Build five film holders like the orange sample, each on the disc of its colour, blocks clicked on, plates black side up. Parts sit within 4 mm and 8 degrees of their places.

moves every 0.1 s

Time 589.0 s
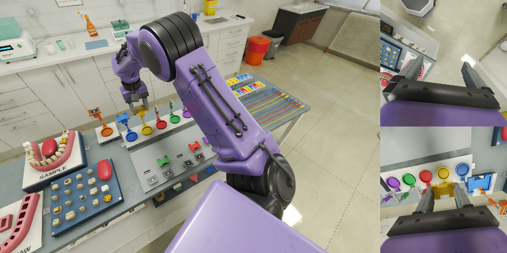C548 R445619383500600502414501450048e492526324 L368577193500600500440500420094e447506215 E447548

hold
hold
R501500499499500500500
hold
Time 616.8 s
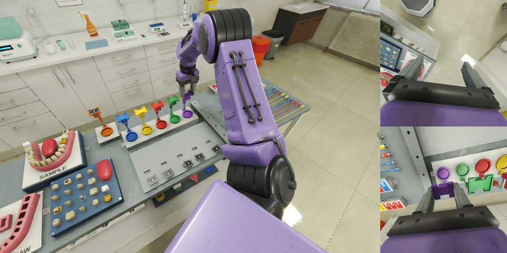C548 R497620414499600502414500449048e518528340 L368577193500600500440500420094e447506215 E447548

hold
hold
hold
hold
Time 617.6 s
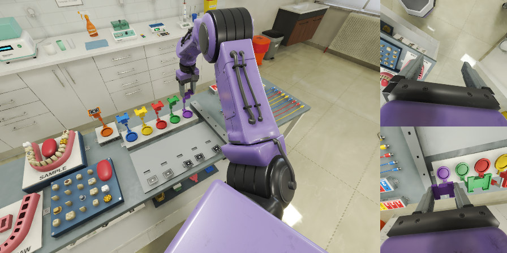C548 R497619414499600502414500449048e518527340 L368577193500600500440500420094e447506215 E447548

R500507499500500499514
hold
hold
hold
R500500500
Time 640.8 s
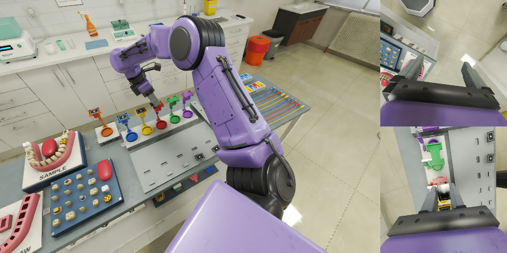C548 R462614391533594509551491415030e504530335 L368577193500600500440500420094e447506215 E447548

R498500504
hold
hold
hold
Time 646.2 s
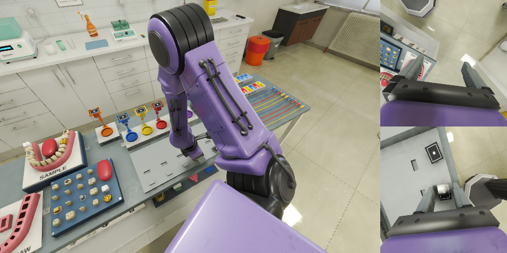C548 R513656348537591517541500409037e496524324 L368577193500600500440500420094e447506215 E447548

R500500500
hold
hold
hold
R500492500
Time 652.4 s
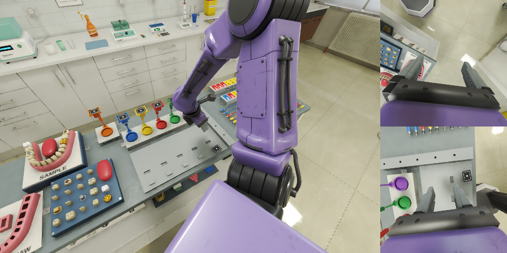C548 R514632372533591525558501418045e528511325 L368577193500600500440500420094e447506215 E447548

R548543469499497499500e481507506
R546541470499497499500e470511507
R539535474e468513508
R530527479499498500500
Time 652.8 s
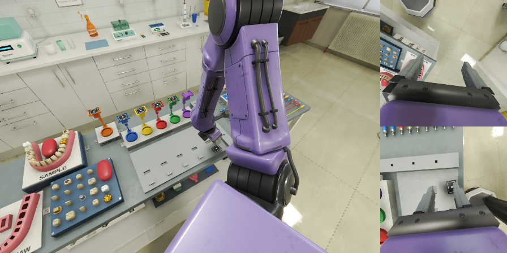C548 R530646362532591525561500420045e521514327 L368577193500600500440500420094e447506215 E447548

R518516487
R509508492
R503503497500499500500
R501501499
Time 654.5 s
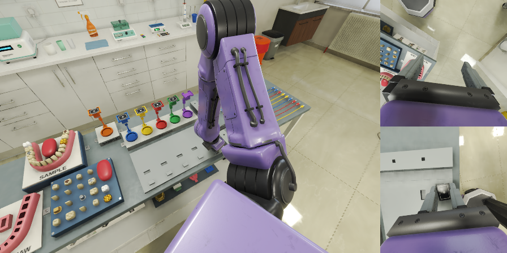C548 R533656360532591525561500421030e516523336 L368577193500600500440500420094e447506215 E447548

hold
hold
hold
R500492500
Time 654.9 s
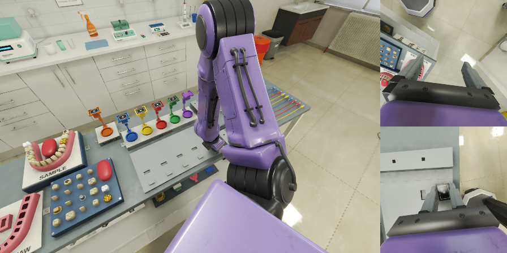C548 R533656360532591525561500421030e516523335 L368577193500600500440500420094e447506215 E447548

R500483500
R497470504499500500500e497476472
R493460510499501500500e516470470
R484455522498503501500e540472478
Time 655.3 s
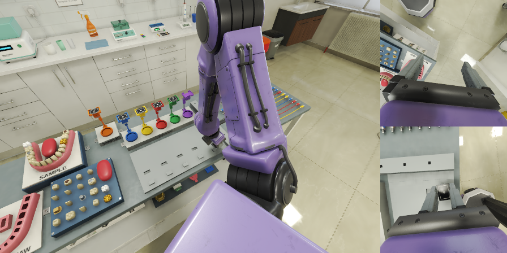C548 R533649361533591524561499421030e516517329 L368577193500600500440500420094e447506215 E447548

R476455532496504501500e555481489
R470456539495504501500e553491498
R467457542494504501500e541499503
R465457544495504501500e526503507
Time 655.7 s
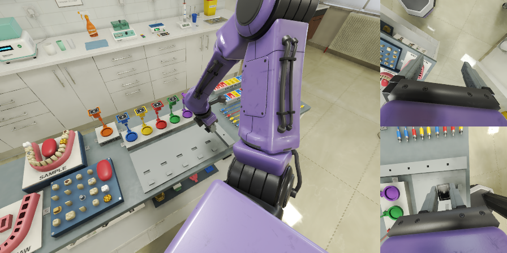C548 R523633374532593519557497418030e531512326 L367577193500600500440500420094e447506215 E447548

R465457544495504501500e514507509
R465457544496504501500e505509512
R466458545496504501500
R466462548497504501500
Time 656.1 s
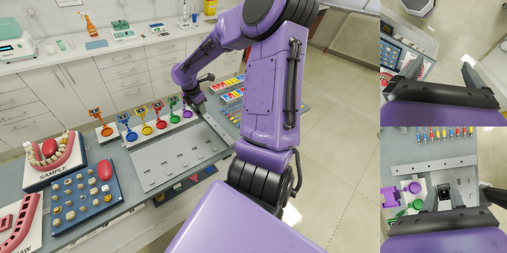C548 R513621386532594514554494416030e535514329 L368577193500600500440500420094e447506215 E447548

R465469551497504501500
R464480555
R464491555
R469499549
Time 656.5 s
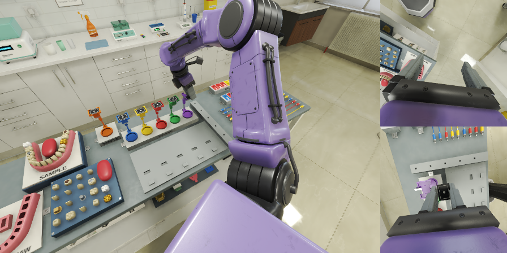C548 R502613402532594509551491414030e527522337 L368577193500600500440500420094e447506215 E447548

R477502539
R486502525
hold
hold
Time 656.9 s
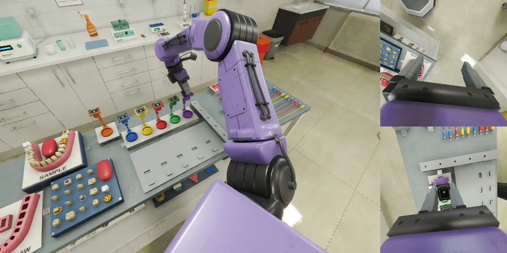C548 R496614412532594509551491414030e521529342 L368577193500600500440500420094e447506215 E447548

hold
R500500500
hold
R502503501
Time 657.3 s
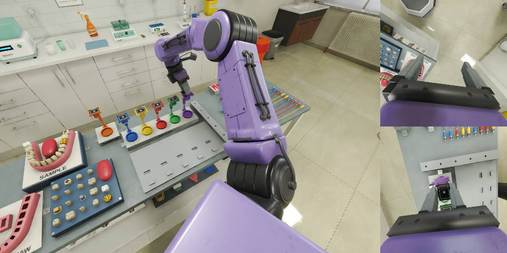C548 R496614413532594510551492414030e521529342 L368577193500600500440500420094e447506215 E447548

R506506503
R508508504
R508508504500500501500
R506506503
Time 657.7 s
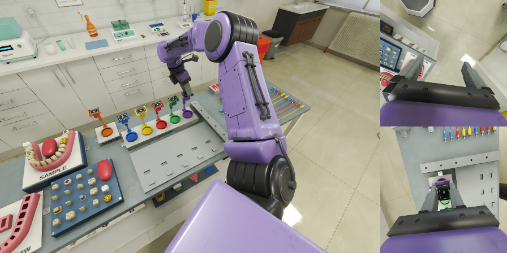C548 R498616414532594510551492414030e521530343 L368577193500600500440500420094e447506215 E447548

R504504503
R503502503501500500500
R501501502505500499500
R500502501508500498500
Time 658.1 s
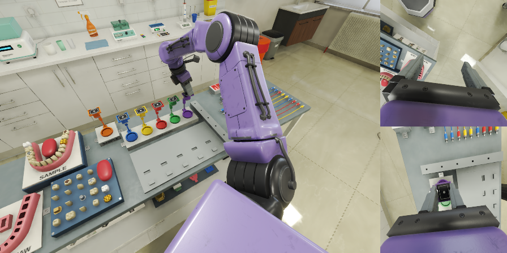C548 R499617415532594512551494414030e522531343 L368577193500600500440500420094e447506215 E447548

R499503500512500498500
R499503499512500498500
hold
R499501499504500499507
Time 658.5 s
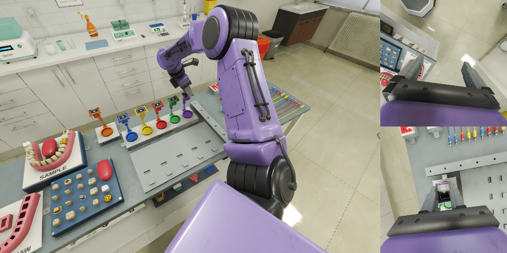C548 R499618415534591523551503414031e520527341 L368577193500600500440500420094e447506215 E447548

hold
hold
hold
hold
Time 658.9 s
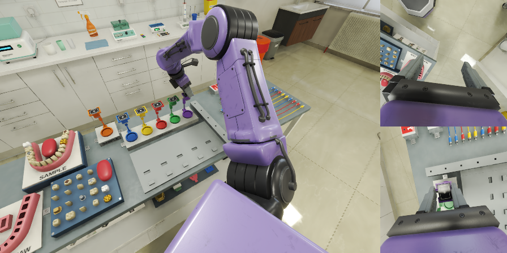C548 R499618414534591523551503414037e519527340 L368577193500600500440500420094e447506215 E447548

hold
hold
R501491500e506497499
R503482499500500500540
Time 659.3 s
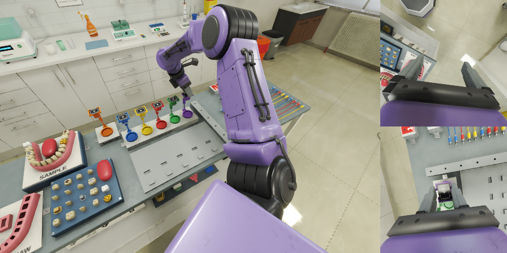C548 R499617414534591523551503414042e520527340 L368577193500600500440500420094e447506215 E447548

R512478490500500500540
R524480479500500500536
R536483468
R543485462
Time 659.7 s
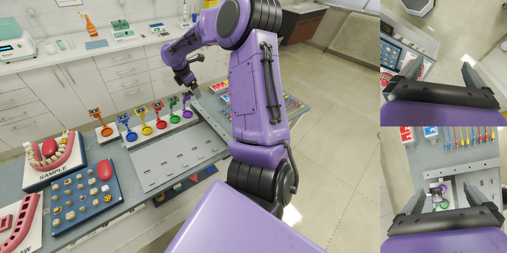C548 R504611410534591523551503414094e526520335 L368577193500600500440500420094e447506215 E447548

R545486459
R544487460e525470462
R538488466e512474463
R530491474e501480468
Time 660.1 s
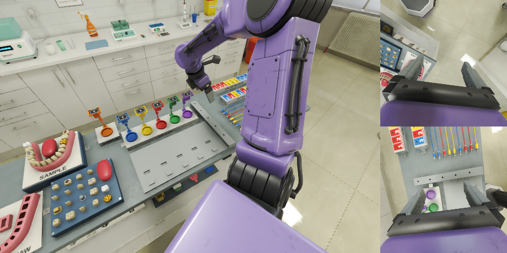C548 R519607397533591524551503414094e535511324 L367577193500600500440500420094e447506215 E447548

R518494483
hold
hold
R502500500
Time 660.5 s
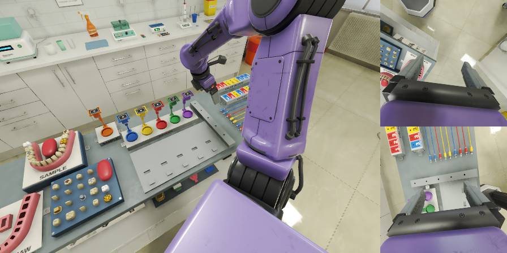C548 R522605394534591523551503414094e535507319 L368577193500600500440500420094e447506215 E447548

hold
hold
hold
hold
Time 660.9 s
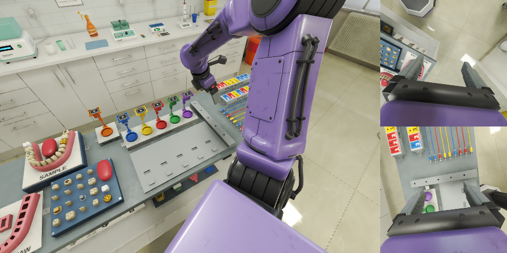C548 R523605394534591523551503414094e534507319 L368577193500600500440500420094e447506215 E447548

hold
hold
hold
hold
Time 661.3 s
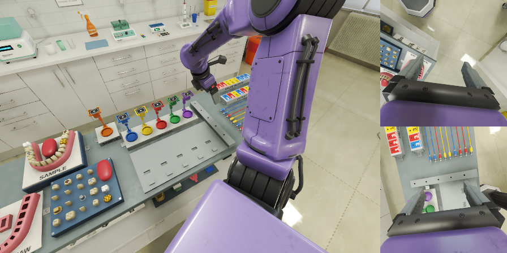C548 R522605394534591523551503414094e534507319 L368577193500600500440500420094e447506215 E447548

done
